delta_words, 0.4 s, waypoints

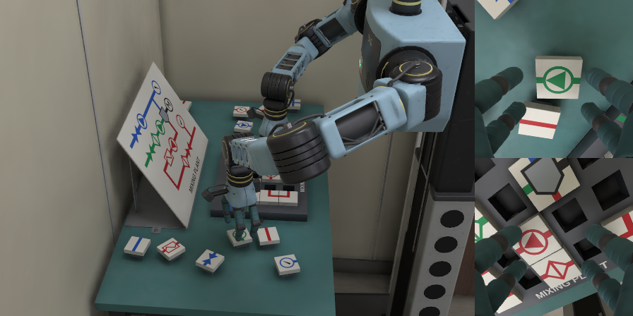R 95 952 1413, 0 100 0, 61 0 79, 54, tips 19 -35 131, 19 35 131, -19 34 131, -19 -35 131. L 0 963 1138, 0 100 0, -36 0 93, 53, tips 18 35 131, 19 -34 131, -19 -35 131, -19 35 131. Base. Camera 1808, 0 56 83, 100 1 0

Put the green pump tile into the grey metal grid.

R left 11 away 42 cw 17 close 1t500500500i500500500m500500500r500500500 L down 2 open 1t500500500i500500500m500500500r500500500 B500500500
